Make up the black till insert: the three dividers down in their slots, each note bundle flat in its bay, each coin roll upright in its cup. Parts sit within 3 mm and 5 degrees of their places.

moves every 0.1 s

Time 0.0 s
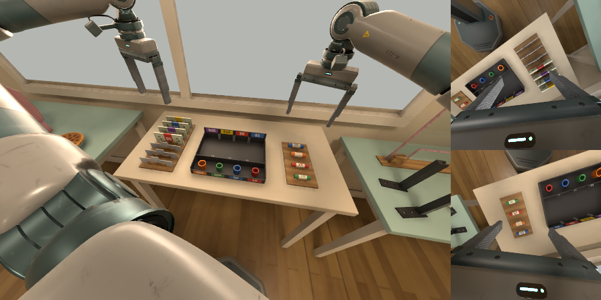C547 R570582365500600500417500556128e604533289 L432569380500600500417500556128e367513325 E534547

R500499498 L500499498
B501501504
B504504516
B508507532
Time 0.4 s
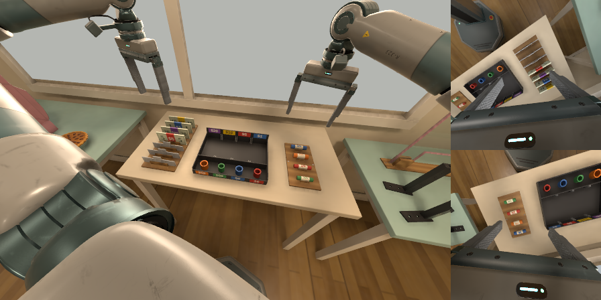C547 R569582365500600500417500556128e604533288 L431568380500600500417500556128e368513326 E534547

B512511547
B514514559
B516517567
B517517571
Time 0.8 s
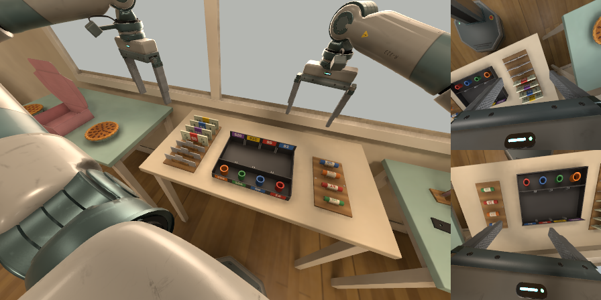C547 R569582365500600500417500556128e605533285 L431569380500600500417500556128e370513326 E534547

B517517571
B516516567
B514514559
B512511548
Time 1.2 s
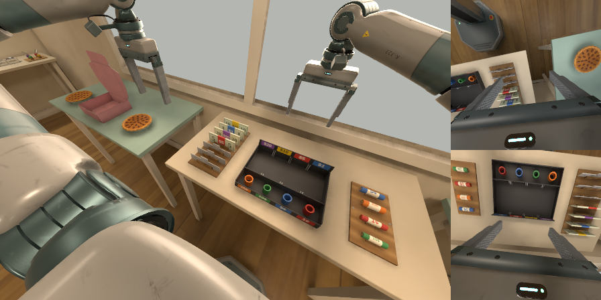C547 R570582365500600499417500556128e606533286 L432569379500600500417500556128e370513325 E534547

B508508535
B504505519
hold
hold
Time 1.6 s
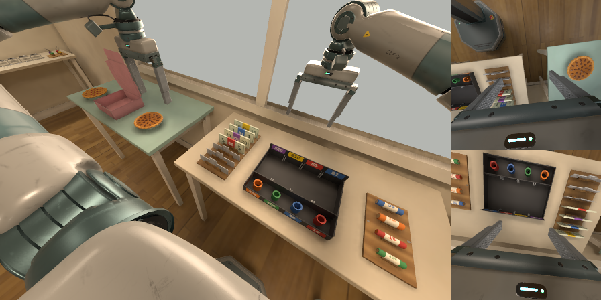C547 R570582365500600500417500556128e605533289 L432569379500600500417500556128e368513324 E534547

hold
hold
hold
hold
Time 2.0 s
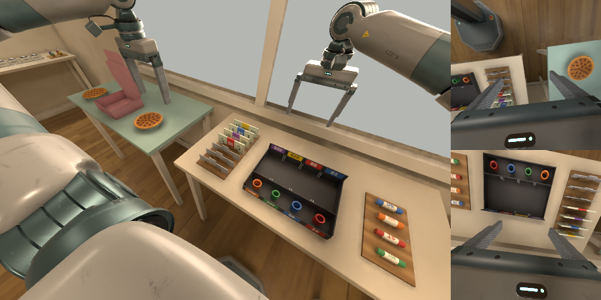C547 R569582365500600500417500556128e604533289 L431569380500600500417500556128e367513325 E534547

hold
hold
hold
E490500
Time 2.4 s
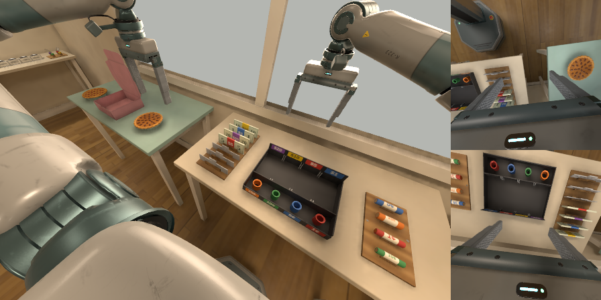C547 R569582365500600500417500556128e604533290 L431569380500600500417500556128e367513325 E534547

E465500
E432500
E404500
E391500
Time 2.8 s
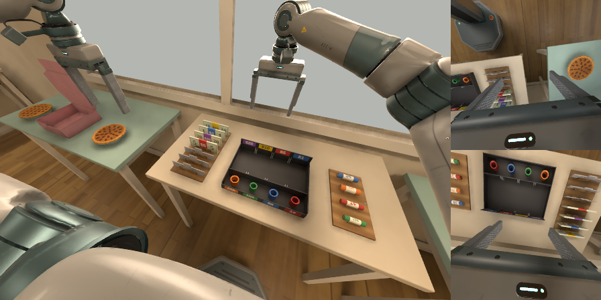C547 R529582381500600500405500531128e584533317 L393569356500600500405500531128e346513285 E518547

E400500
E428500
hold
hold
